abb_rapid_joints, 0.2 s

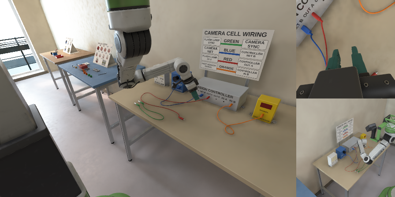R joints -76 48 97 119 -48 -80 -1, 729 -40 108, 33 -26 -91, -62 -78 0, 28. Torso joints 556. Base. Camera -10 -462 595, 55 66 -51, 73 -68 -8
MoveAbsJ [-76.4,47.7,97.0,119.2,-48.5,-79.5,-1.4], vmax, fine, tool0;
g_MoveTo 28.0;
Set_torso [556.4];
Set_base [0.0,0.0,0.0];

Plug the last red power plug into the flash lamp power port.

MoveAbsJ [-80.4,50.6,100.9,120.2,-54.4,-76.0,9.0], vmax, fine, tool0;
